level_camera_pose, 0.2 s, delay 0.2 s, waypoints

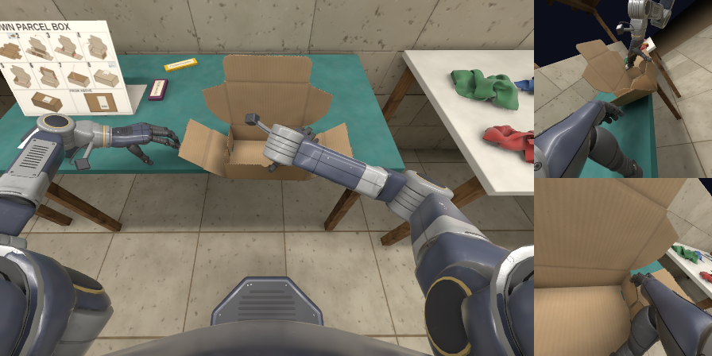R 63 521 416, -14 98 17, 62 -5 78, 96, tips 15 -37 106, 21 130 107, 4 130 108, -13 130 104, -31 125 83. L -325 529 421, 35 93 14, -86 38 -34, 92, tips 15 7 125, 22 -100 125, 4 -100 125, -13 -101 121, -28 -101 104. Base. Head 0 58. Camera 1368, 0 85 53, 100 0 0
R516630354486598517562495578096t500500500i500500500m500500500r500500500l500500500 L419632355535593514414538466092t500500500i500500500m500500500r500500500l500500500 B500500500 E500500

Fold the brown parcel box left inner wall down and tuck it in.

R516632354485598515562498579096t500502502m499492505l501500500 L429632358545588511414547479094t500501500i499500500r500499500 E499500
